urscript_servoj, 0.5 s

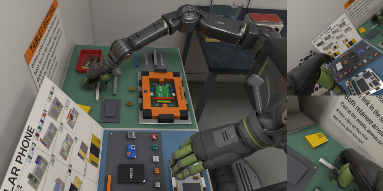R joints 98 22 -115 57 83 -44 42, 704 -166 6, 2 0 -100, 100 4 2, 8, tips 17 31 106, 18 63 108, 7 44 74, -10 40 66, -22 39 60. L joints 114 70 -72 118 88 -96 47, 409 297 247, 0 0 -100, -100 0 0, 96, tips 15 12 123, 21 -106 124, 4 -106 125, -13 -107 122, -28 -104 102. Torso joints 335. Base. Camera 575 534 710, -7 -68 -73, -100 3 7
servoj([1.7065, 0.3768, -2.0090, 0.9946, 1.4462, -0.7666, 0.7414]) # right
rq_move(235) # right
set_thumb([0.017, 0.031, 0.106]) # right
set_index([0.018, 0.063, 0.108]) # right
set_middle([0.007, 0.044, 0.074]) # right
set_ring([-0.010, 0.040, 0.066]) # right
set_little([-0.022, 0.039, 0.060]) # right
servoj([1.9834, 1.2236, -1.2616, 2.0615, 1.5439, -1.6841, 0.8256]) # left
rq_move(0) # left
set_thumb([0.015, 0.012, 0.123]) # left
set_index([0.021, -0.106, 0.124]) # left
set_middle([0.004, -0.106, 0.125]) # left
set_ring([-0.013, -0.107, 0.122]) # left
set_little([-0.028, -0.104, 0.102]) # left
set_torso([0.335])
set_base([0.000, 0.000, 0.0000])

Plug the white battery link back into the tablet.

servoj([1.6798, 0.3633, -2.0456, 0.9801, 1.4426, -0.7174, 0.7651]) # right
set_thumb([0.018, 0.030, 0.107]) # right
set_index([0.018, 0.062, 0.108]) # right
set_middle([0.006, 0.043, 0.073]) # right
set_ring([-0.010, 0.040, 0.065]) # right
set_little([-0.021, 0.039, 0.060]) # right
servoj([1.9821, 1.2247, -1.2622, 2.0634, 1.5431, -1.6826, 0.8262]) # left
set_base([0.000, 0.000, 0.0001])
